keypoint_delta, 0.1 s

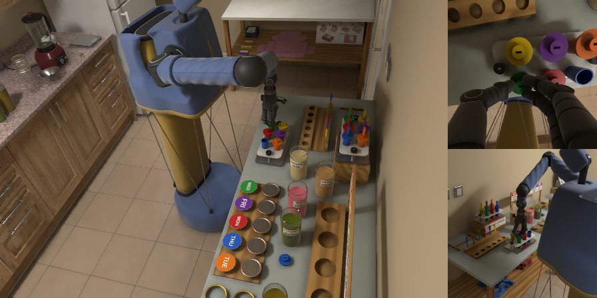R 106 1267 1562, 0 100 0, -48 0 -88, 12, tips 0 -25 177, 15 9 176, -15 9 176. Base. Camera 1397, -8 68 73, 99 11 0

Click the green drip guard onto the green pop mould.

R500499502495500488506500508t500514495i500494499m500494499
